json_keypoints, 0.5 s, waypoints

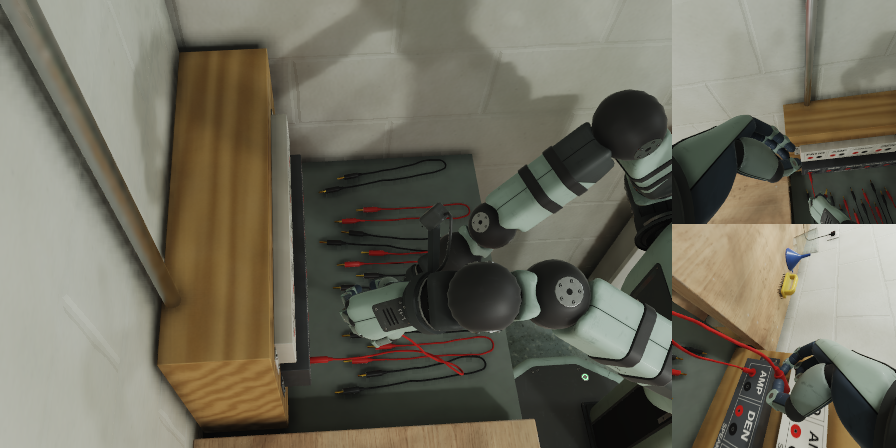R 556 -51 279, 44 -28 -85, 53 85 -1, 2, tips 15 28 90, 16 48 92, 5 38 52, -8 36 47. L 586 27 586, 4 -61 -79, -92 -33 21, 9, tips 13 -29 105, 18 -50 105, 3 -50 105, -10 -51 102. Base. Camera 639 380 1363, -2 -50 -87, -100 6 -1
{"right": {"points": [504.1, -16.5, 381.1, 550.5, -59.8, 278.7, 562.2, -41.4, 278.5], "thumb": [15.3, 28.2, 89.8], "index": [16.4, 47.7, 91.9], "middle": [5.1, 37.6, 52.1], "ring": [-8.5, 36.0, 47.1]}, "left": {"points": [580.9, 100.3, 681.5, 573.0, 22.5, 589.3, 599.3, 32.0, 583.5], "thumb": [12.8, -28.8, 104.5], "index": [17.7, -50.0, 105.1], "middle": [3.5, -49.8, 105.2], "ring": [-10.5, -50.6, 102.3]}, "base": [0.0, 0.0, 0.000]}

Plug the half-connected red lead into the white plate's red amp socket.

{"right": {"points": [562.0, -103.6, 375.2, 625.2, -128.6, 275.8, 629.7, -109.1, 275.8], "thumb": [16.3, 36.2, 86.4], "index": [17.6, 39.2, 86.4], "middle": [5.1, 37.6, 52.0], "ring": [-8.4, 35.3, 47.3]}, "left": {"points": [580.5, 98.7, 682.0, 572.6, 20.9, 589.9, 599.1, 30.5, 584.0], "thumb": [12.8, -28.4, 104.6], "index": [17.6, -50.6, 105.5], "middle": [3.5, -50.0, 105.3], "ring": [-10.5, -51.2, 102.3]}}
